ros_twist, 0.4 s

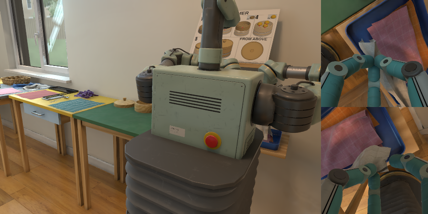R 546 -118 159, 31 -5 -95, -83 -51 -25, 17, tips 0 -5 146, 28 16 147, -11 6 148. L 539 73 156, 31 5 -95, 95 1 31, 2, tips 0 8 147, 7 -5 146, -8 -5 146. Base. Camera -583 -230 484, 81 52 -28, 55 -84 3

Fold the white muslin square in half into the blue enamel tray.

right_twist: {linear: {x: 0.017, y: 0.001, z: -0.040}, angular: {x: -0.01, y: -0.01, z: 0.00}}
right_gripper: {position: 0.002}
right_thumb: {thumb_x: 0.000, thumb_y: 0.000, thumb_z: 0.000}
right_index: {index_x: 0.000, index_y: 0.000, index_z: 0.000}
right_middle: {middle_x: 0.000, middle_y: 0.000, middle_z: 0.000}
left_twist: {linear: {x: 0.017, y: 0.000, z: -0.040}, angular: {x: 0.00, y: -0.03, z: 0.00}}
left_gripper: {position: 0.000}
left_thumb: {thumb_x: 0.000, thumb_y: 0.000, thumb_z: 0.000}
left_index: {index_x: 0.000, index_y: 0.000, index_z: 0.000}
left_middle: {middle_x: 0.000, middle_y: 0.000, middle_z: 0.000}
cmd_vel: {linear: {x: 0.000, y: 0.000}, angular: {z: 0.000}}
